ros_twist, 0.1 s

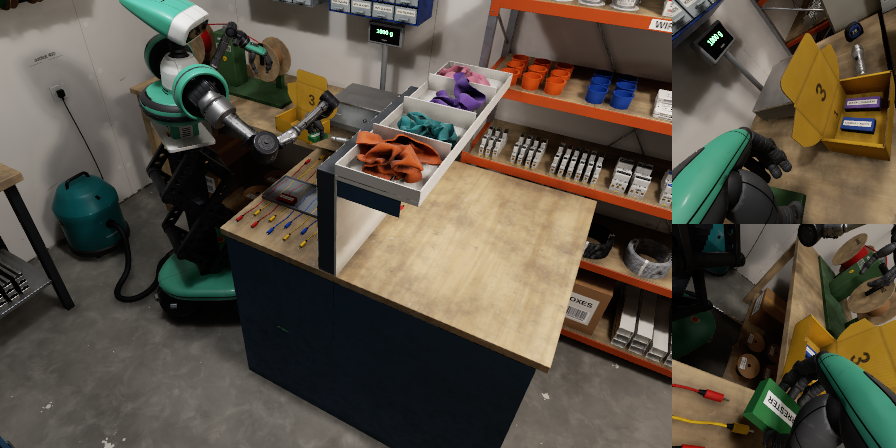R 465 -264 980, 17 2 -98, -21 98 -1, 41, tips 15 17 124, 21 74 125, 4 74 125, -13 73 122, -28 71 110. L 438 217 1100, 7 -2 -100, -91 41 -7, 35, tips 15 -22 124, 21 -71 126, 4 -72 125, -12 -72 121, -27 -74 109. Base. Camera -411 -1876 1982, 40 66 -63, 86 -51 1

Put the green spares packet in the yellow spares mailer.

right_twist: {linear: {x: 0.092, y: 0.292, z: 0.010}, angular: {x: 0.01, y: 0.02, z: 0.15}}
right_gripper: {position: 0.027}
right_thumb: {thumb_x: 0.000, thumb_y: 0.000, thumb_z: 0.000}
right_index: {index_x: 0.000, index_y: 0.000, index_z: 0.000}
right_middle: {middle_x: 0.000, middle_y: 0.000, middle_z: 0.000}
right_ring: {ring_x: 0.000, ring_y: 0.000, ring_z: 0.000}
right_little: {little_x: 0.000, little_y: 0.000, little_z: 0.000}
left_twist: {linear: {x: 0.000, y: 0.000, z: 0.000}, angular: {x: 0.00, y: 0.00, z: 0.00}}
left_gripper: {position: 0.035}
left_thumb: {thumb_x: 0.000, thumb_y: 0.000, thumb_z: 0.000}
left_index: {index_x: 0.000, index_y: 0.000, index_z: 0.000}
left_middle: {middle_x: 0.000, middle_y: 0.000, middle_z: 0.000}
left_ring: {ring_x: 0.000, ring_y: 0.000, ring_z: 0.000}
left_little: {little_x: 0.000, little_y: 0.000, little_z: 0.000}
cmd_vel: {linear: {x: 0.000, y: 0.000}, angular: {z: 0.00}}
